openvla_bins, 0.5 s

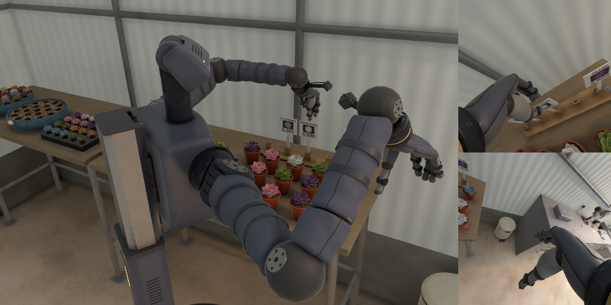R 356 58 847, 6 87 49, 89 -26 36, 96, tips 15 -12 123, 21 106 124, 4 106 125, -13 107 122, -28 104 102. L 311 -141 1542, 10 83 55, -50 52 -70, 16, tips 15 -31 125, 24 -63 126, 7 -62 125, -10 -40 66, -21 -39 59. Base. Camera 875, -6 -87 -49

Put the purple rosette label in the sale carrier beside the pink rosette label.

128 128 128 128 128 128 255 128 128 128 128 128 128 128 128 128 128 128 128 128 128 128 214 146 89 131 131 128 45 128 128 128 128 128 128 128 128 128 128 128 128 128 128 128 128 128 128
